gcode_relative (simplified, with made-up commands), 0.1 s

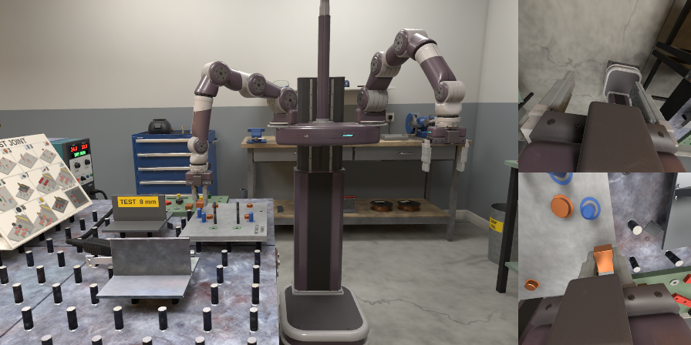R 277 -516 105, 0 -1 -100, 0 -100 1, 28. L 510 283 279, 0 0 -100, 0 -100 0, 94. Base. Camera 1580 -249 481, -98 -3 -19, -3 100 -2

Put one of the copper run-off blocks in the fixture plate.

T1 G91 G1 X0.0 Y0.1 Z-2.1 A-0.2 B-0.2 C0.0 S15.8
